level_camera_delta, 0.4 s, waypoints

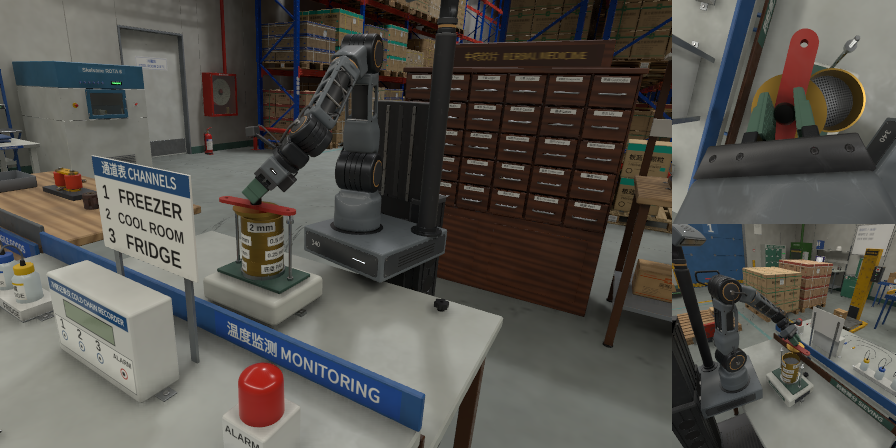R -181 235 936, -69 72 9, 13 0 99, 25. Base. Camera 546, 1 31 95, 100 -3 0

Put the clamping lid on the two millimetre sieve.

R495504534500508500475 B500500500
